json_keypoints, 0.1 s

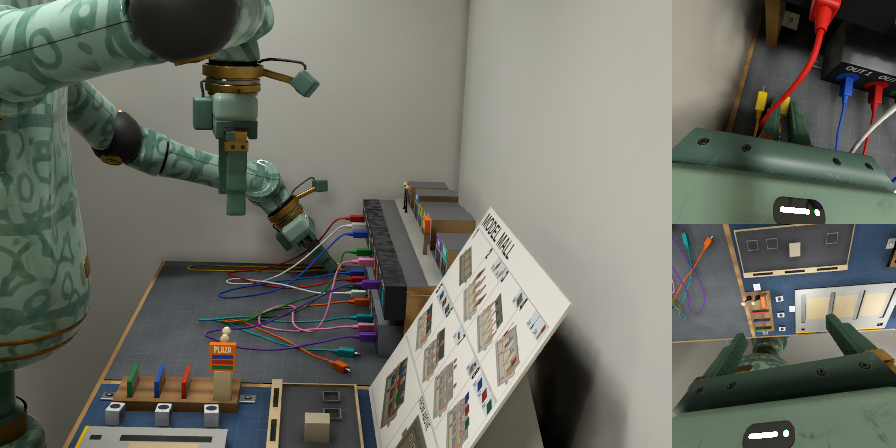R 324 -177 299, 0 0 -100, 0 -100 0, 110. L 577 511 16, 64 -8 -76, -14 -99 -1, 11. Base. Camera 222 -1349 539, 19 96 -23, 98 -18 3
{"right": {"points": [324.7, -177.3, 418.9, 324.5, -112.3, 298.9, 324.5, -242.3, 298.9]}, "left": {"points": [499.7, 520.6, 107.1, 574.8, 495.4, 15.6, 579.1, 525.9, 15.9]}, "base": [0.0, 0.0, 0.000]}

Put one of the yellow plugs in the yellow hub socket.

{"right": {"points": [324.7, -177.2, 419.0, 324.5, -112.1, 299.0, 324.5, -242.1, 298.9]}, "left": {"points": [496.7, 520.9, 127.6, 572.4, 501.3, 36.1, 575.2, 521.1, 36.3]}, "base": [0.1, 0.0, 0.000]}
